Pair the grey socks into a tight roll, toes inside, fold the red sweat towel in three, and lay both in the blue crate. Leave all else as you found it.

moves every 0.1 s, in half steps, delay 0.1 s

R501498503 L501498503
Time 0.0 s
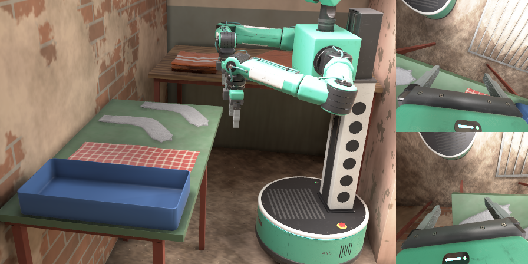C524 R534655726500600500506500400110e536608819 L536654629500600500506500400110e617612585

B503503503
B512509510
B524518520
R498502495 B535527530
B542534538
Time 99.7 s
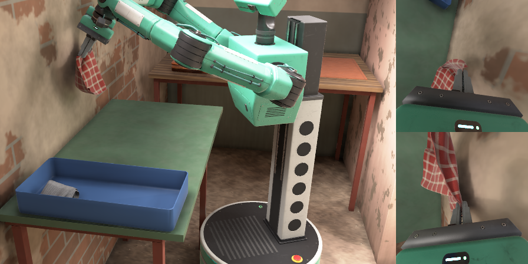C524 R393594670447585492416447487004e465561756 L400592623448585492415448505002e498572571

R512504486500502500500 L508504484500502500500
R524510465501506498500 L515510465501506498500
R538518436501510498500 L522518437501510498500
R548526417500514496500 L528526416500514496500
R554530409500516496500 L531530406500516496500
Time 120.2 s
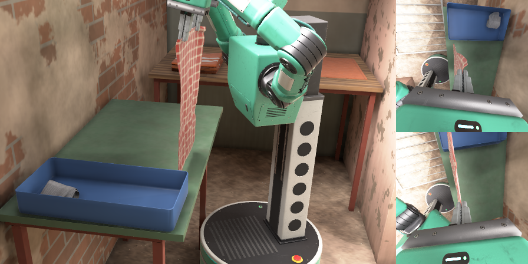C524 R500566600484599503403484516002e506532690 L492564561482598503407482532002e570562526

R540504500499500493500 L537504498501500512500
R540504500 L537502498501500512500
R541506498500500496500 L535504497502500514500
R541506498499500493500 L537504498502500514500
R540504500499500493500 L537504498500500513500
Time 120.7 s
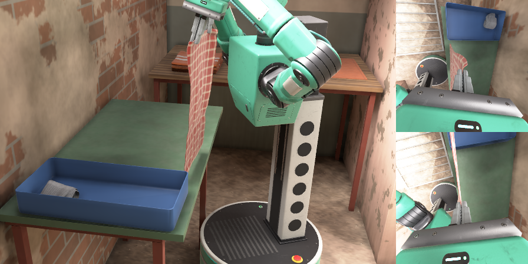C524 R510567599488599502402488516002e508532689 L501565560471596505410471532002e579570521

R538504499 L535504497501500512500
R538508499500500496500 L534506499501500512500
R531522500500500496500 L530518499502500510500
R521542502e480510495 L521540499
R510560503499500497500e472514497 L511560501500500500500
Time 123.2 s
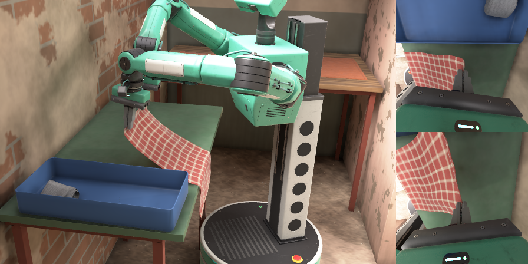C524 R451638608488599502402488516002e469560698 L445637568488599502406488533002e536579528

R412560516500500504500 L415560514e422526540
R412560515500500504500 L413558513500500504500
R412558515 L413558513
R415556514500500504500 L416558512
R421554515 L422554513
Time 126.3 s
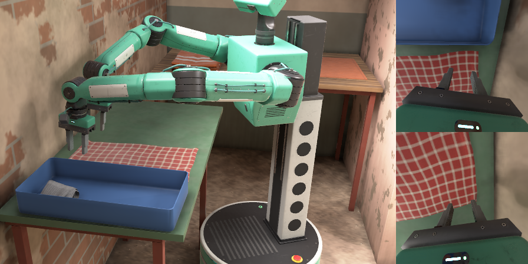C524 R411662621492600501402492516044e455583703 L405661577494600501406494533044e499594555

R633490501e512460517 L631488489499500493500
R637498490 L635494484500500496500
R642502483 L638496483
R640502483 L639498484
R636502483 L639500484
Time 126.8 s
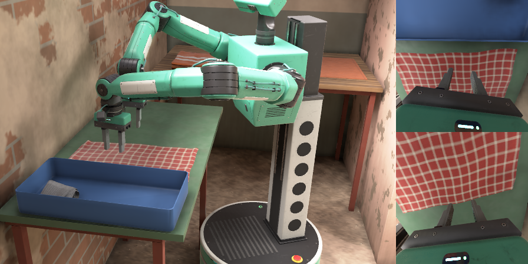C524 R445659620498600500401498516044e459570707 L437658573499600499406499533044e521586535

R636500483e530472461 L638498483
R635502484e534474454 L636498483
R631508484501500498500e534480450 L632504485
R619516485e532488449 L621512486
R604526489e530496448 L604524489
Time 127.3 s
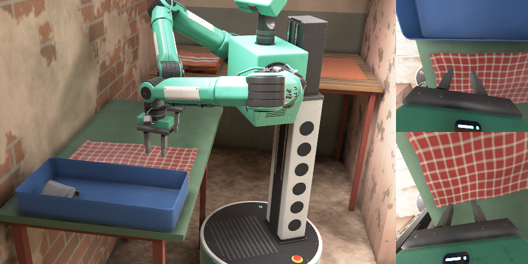C524 R480660615498600500401498516044e468562697 L472659567499600500406499533044e550587519

R587532492e527504451 L589532491
R563530494e520506461 L567528495
R542522496 L544520497501500498500
R520510501 L521508499
hold
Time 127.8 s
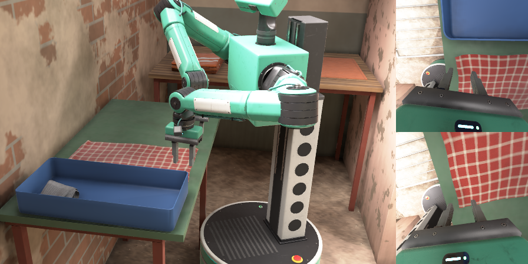C524 R500667611498600501401498516044e474562686 L492666564499600500406499533044e568595513

R501498503 L501498503
hold
hold
hold
R500498500
hold
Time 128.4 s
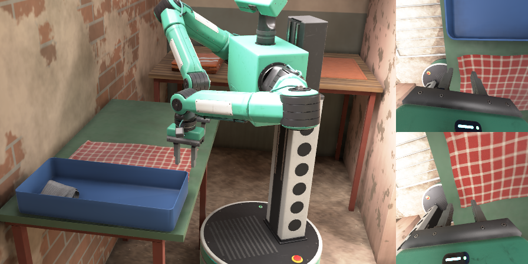C524 R501668611498600501401498516044e474562685 L493666564500600500406500533044e569596513

hold
hold
R501508503 L503508504
R502520505500498500500 L504520504500498500500
R500538509500496500500 L504538504500496500500e496524496
R499548511500496500500 L504548504500494500500
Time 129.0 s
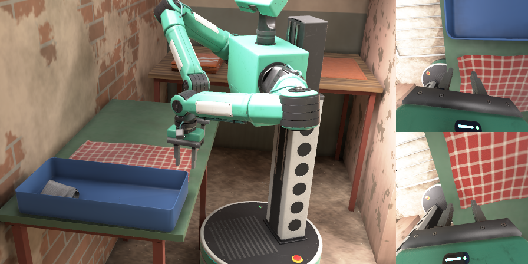C524 R501670611499600501401498515044e474563684 L494668564500600500405500532044e569596513

R500550509500496500500 L506548505
R501542507 L504540504
R502528505 L503526504499498502500
R500516504500500500490e487522498 L501516503500498500491
R498508504e486520502 L500510504
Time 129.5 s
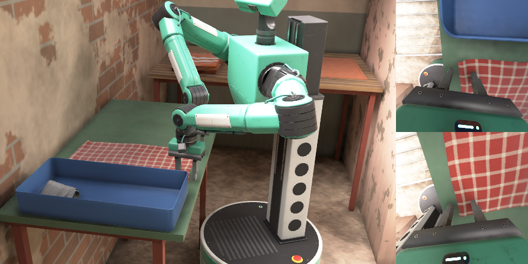C524 R501681613499600501401499512044e473568681 L494679565500600500404500529044e567601512

R495508502498500499489 L496510504498500499487
R492510503 L496510504
R494510504501500498490 L496510503499500497490
R492510503501500498490 L496512503
R495510502501500498493 L496512503501500498494
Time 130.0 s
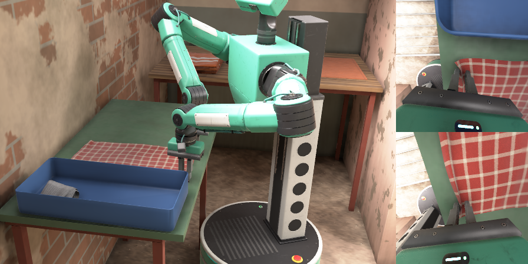C524 R499681613498600500401498512013e471570682 L493679566499600500404499529013e565601513

R492512503500500500494 L494512504501500498494
R492512503 L496512504
R494510504 L496510503
R496506503 L499508502
R503500504 L504502500
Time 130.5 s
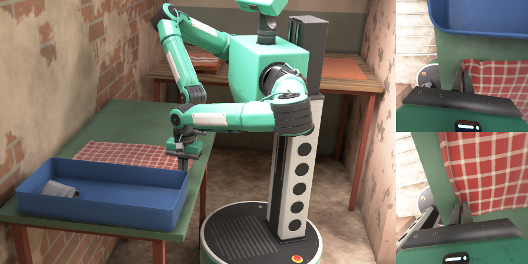C524 R498681613498600500401498512006e470570682 L492679566499600500404499529004e564600513

R507492504500500500490 L511492501
R511476501 L513476502498500499495
R510460503 L508460502
R490450506 L489450504500500500500
R465446507 L466446505
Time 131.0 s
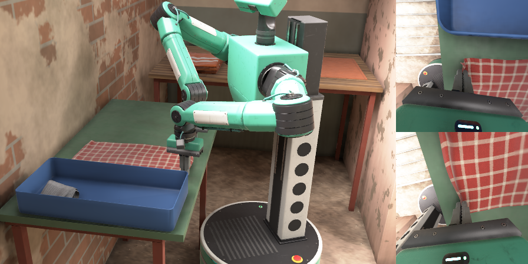C524 R499677613498600501401498512002e471568684 L493675566500600500404500529002e566600513

R443444507 L442444509e448464514
R431444508 L428446509e437458520
R424450509 L421452510
R419458511 L420460509
R414476511500500500500 L412478510
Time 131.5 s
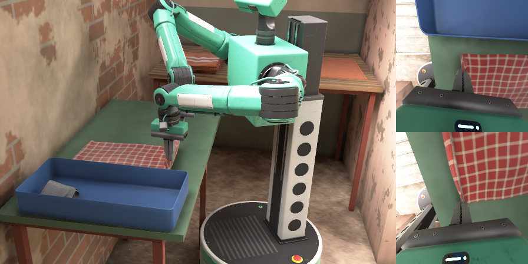C524 R485663615498600500401498512002e467564696 L478662568500600500404500529002e554592517

R410492511 L410494511
R410506511e476526522 L410508511
R416516512e479526516 L417516510
R428526511e479532510 L428528509
R436534508e480538504 L438536507
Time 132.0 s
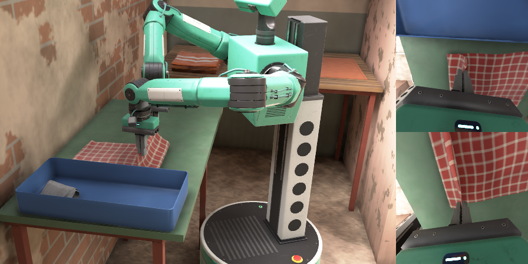C524 R462662618499600501401499512002e461569704 L455661571501600500404500529002e534589525

R443538507e482540500 L447540507
R448538506e483538498 L452540507
R459536506e486534497 L459536506
R468532506 L466532505
R478524505 L480524504
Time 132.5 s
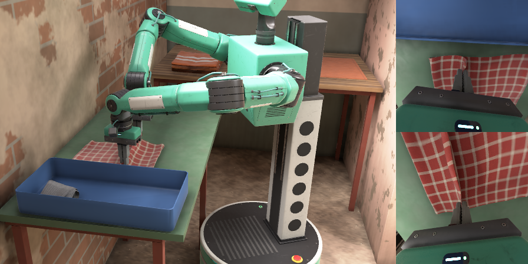C524 R447672620499600501401499512002e456578704 L441671572500600500404500529002e522594532

R485516504 L487516503
hold
hold
L501496503
hold
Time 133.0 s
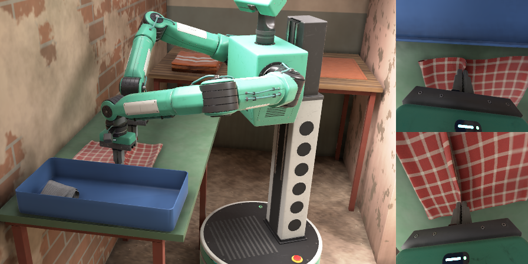C524 R443676620499600501401499512002e455581704 L437675573500600500404500529002e519596534

R501498503500500500523 L499498502500500500523
R495498502 L495498502
R489496504500500500540 L491496505500500500537
R487494505500500500525 L488494505
R487494505 L487492505
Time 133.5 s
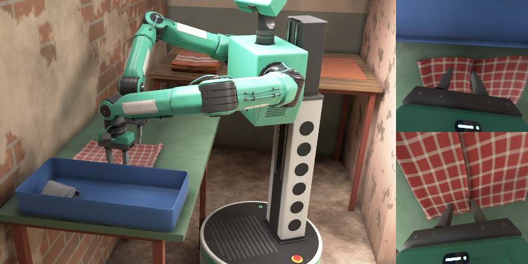C524 R442676620499600501401499512050e455581704 L436675573500600500404500529050e518596534

R485488504 L483486503
R476480504 L476480504
R459468506 L456470507
R437464509 L437466509
R418474513 L417474510498500499497
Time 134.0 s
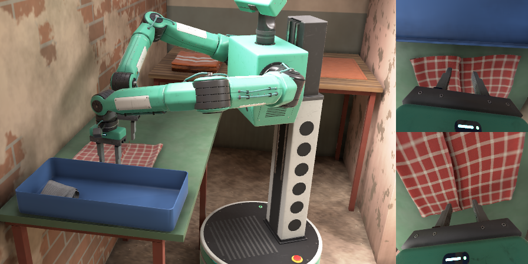C524 R434671621499600501401499512050e455581706 L428670574500600501404500529050e513596538

R404488513498500499497 L405488511
R398498512 L397500514499500502500
R400502513499500502500 L400506513
R417510510 L417514510
R436518508 L436518508
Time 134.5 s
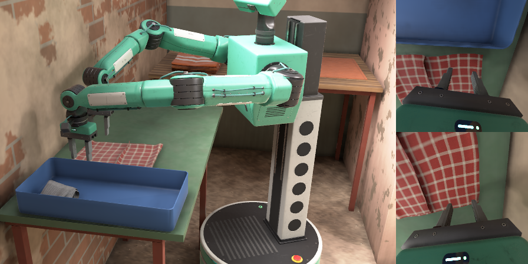C524 R409669624499600500401499512047e452589705 L403669577500600500404500529047e496601558

R460518505 L460518505
R478514505 L478516505
R492506503 L493508501
hold
hold
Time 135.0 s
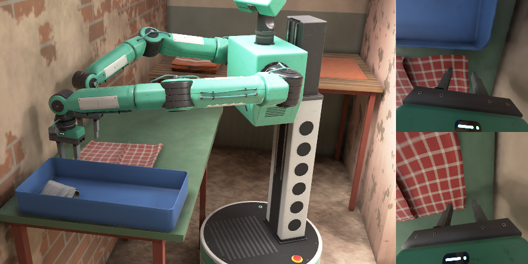C524 R401673625499600500401499512047e452596702 L394673578500600500404500529047e488608571

hold
hold
L504498502
hold
L506498501
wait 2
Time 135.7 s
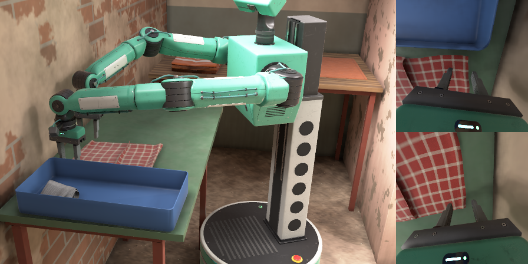C524 R401673625499600500401499512047e452596702 L395673578500600500404500529047e488608571

hold
R501504503 L500502504500496500500
R499510502 L496506503500490500500
R497520501 L494514504500484500500
R496526500499500497500 L492520503500478500500
R496528498 L492524503500480500500
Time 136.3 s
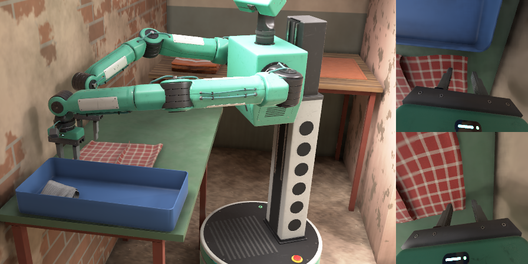C524 R400676625499600500401499512047e452598701 L394675578500600500403500523047e487609573

R496524498 L495520502500486500500
R500518500e505514485 L501514503500492500500
R503510504500500500488e503512490 L504508502499496502488
R504504502e504508493 L508510502
R506504501500500500480e499512493 L509510500500500500487
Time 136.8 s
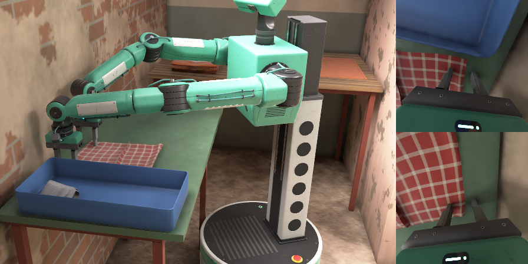C524 R399681625500600500401500512043e452601699 L392679578500600500401500512035e485613578

R507502499e501506494 L511512501
R508502502500500500490 L509512500500502500490
R509504500 L511512501
R508504502500500500494 L511514501499500502494
R509504500500500500494 L512514499500500500494
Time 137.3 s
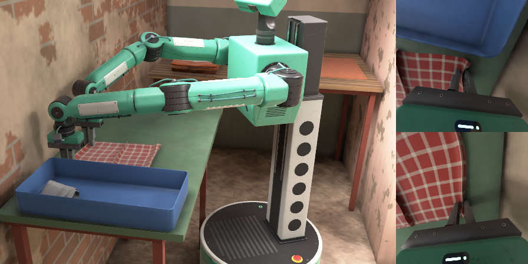C524 R401682625500600500401500512013e452601699 L393679578500600500401500512012e486613575

R508504502 L512514499
R506502501 L509512500
R504498500 L509508500
R507490499 L511500501
R513478500500500500495 L518488500
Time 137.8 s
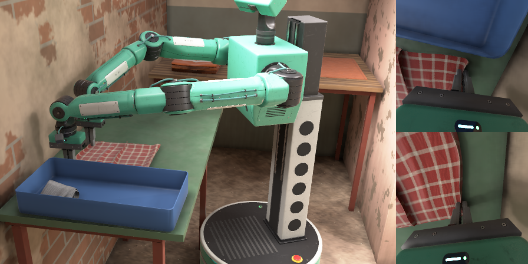C524 R402682625500600500401500512004e452600700 L395679578500600500401500512004e487611572

R525458499 L528466498e517468470
R537444498 L538444496499500502495
R547436499 L551434496
R556438499 L560438496
R565444494 L567444495
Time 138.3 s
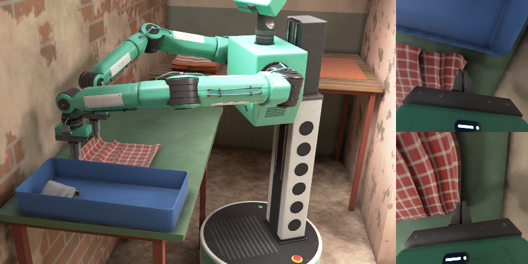C524 R409671624500600500401500512002e452591704 L402670577500600500401500512002e494601561

R575452493 L576450495
R583464494 L586462493
R589478495 L591476492
R590494493e512472499 L593492493
R589504491 L593504493
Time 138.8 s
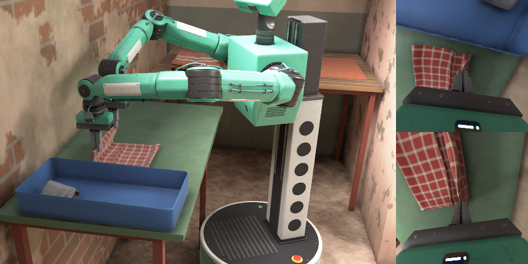C524 R428661621499600500401499512002e455579708 L422659575499600500401499512002e509591544

R584516493 L586516493
R574526494 L577524493
R563534498 L567532495e539506470
R556536499 L559534498
R544528497 L545528500
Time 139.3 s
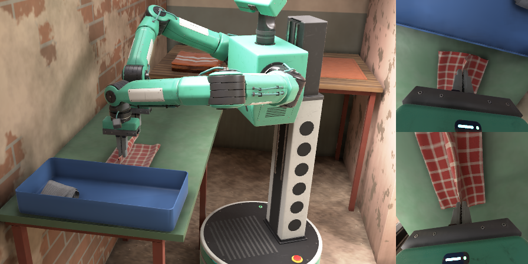C524 R447664619500600500401500512002e457575705 L441663572500600500401500512002e524590531

R530518499 L529518501
R515508501 L515508501
R505502503
hold
hold
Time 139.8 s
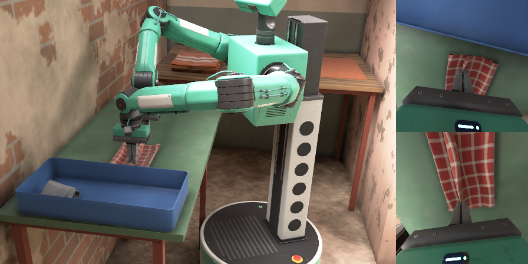C524 R455670618500600500401500512002e458575703 L449669571500600500401500512002e528591528

hold
hold
L499498502
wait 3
R505504503 L506502501
R513510502 L511508501
R522518500 L518518500
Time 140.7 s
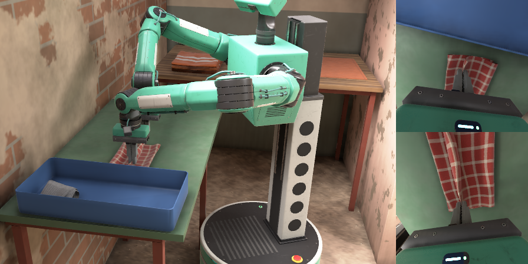C524 R455670618500600500401500512002e458576703 L449669571500600500401500512002e528591528

R528524498 L522524500
R527522500 L520520501
R520514501500500500525 L515512501500500500525
R514504503 L513504502
R513500502500500500540 L513500502500500500539
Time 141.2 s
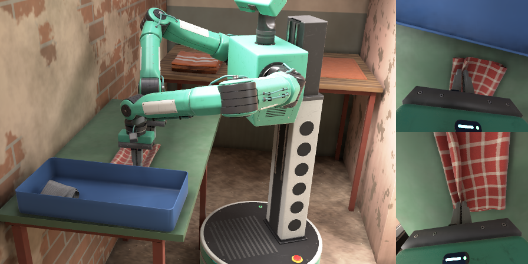C524 R461676617500600500401500512011e458577701 L453674571500600500401500512015e531594526

R513496500500500500527 L514496503
R513494500 L515494501
R513492502 L511492501
R510490503 L509488500
R508488502 L508486502
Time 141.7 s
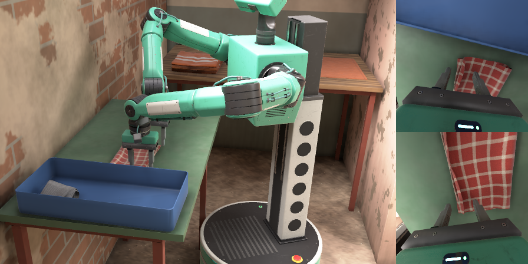C524 R464675617500600500401500512054e459576700 L456674570500600500401500512054e533594524

R508488502 L508486502
hold
hold
L501498503
hold
hold
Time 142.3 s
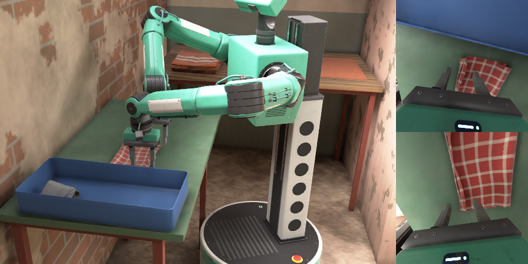C524 R465673617500600500401500512054e459575700 L458672570500600500401500512054e535593524

R502502501499500502500e504500493 L503504504499500502500
R502508501500500504500e506498487 L504510502500500504500
R504518502501500507500 L504518502501500507500
R503526504501500507500 L502524501501500507500
R501528503 L501528503
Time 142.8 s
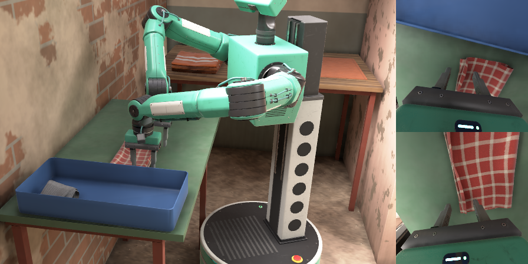C524 R466676617497600501401497512054e460574698 L458675570496600500401496512054e536594523

R501524503 L501524503501500503500
R501516503499500502500 L501516503
R501510503499500502486 L502508501499500502486
R495504502501500503500 L496508503499500502500
R487504503500500504483 L487508503500500504483e491500505
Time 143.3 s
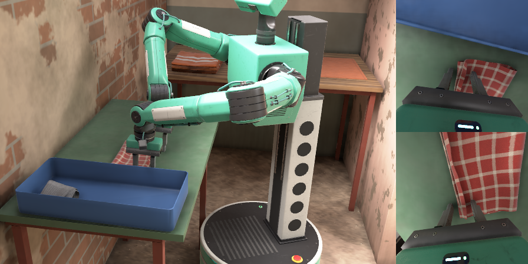C524 R466681617495600500401495512044e460576696 L458679570495600501401495512044e536596522

R481504502500500504500 L481508502500500504500
R478504505500500504490 L481508502500500504490
R478504505502500505490 L479508503500500504490
R480504504501500507491 L483508503500500504491
R480504504499500506491 L483508503501500507491
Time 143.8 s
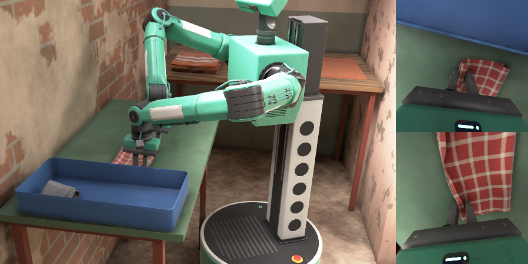C524 R462681617491600502401491512011e460576696 L454679571491600501401491512018e534596523

R485502504500500504495 L483508503501500507493
R487500505501500503495 L490506502501500503495
R494496504499500502495 L495502502
R494488504498500499495 L497492501499500497500
R492474503500500496500 L492480503498500495500
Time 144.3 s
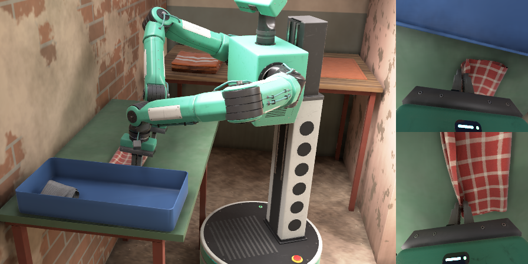C524 R459681618488599501401488512009e461575696 L451679571488599502402488512003e534597524

R485454504499500493500 L485458504497498492500
R481438506498500490500 L479438505498498490500
R479430507499500488500e493488532 L477428506498500490500
R479432505499500488500e494492526 L476432504499500488500
R483446503498500490500e496496518 L481446502498500490500
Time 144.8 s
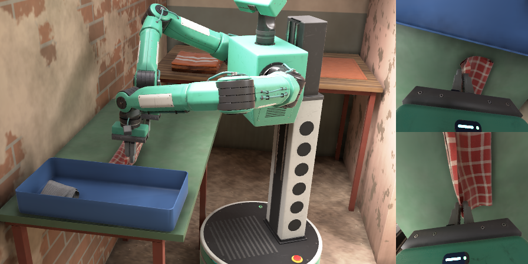C524 R454669618495600500401495512009e459573702 L447668572495600501401495512003e529592527

R487464503499500493500 L487464503499500493500
R495482502 L496482503
hold
hold
hold
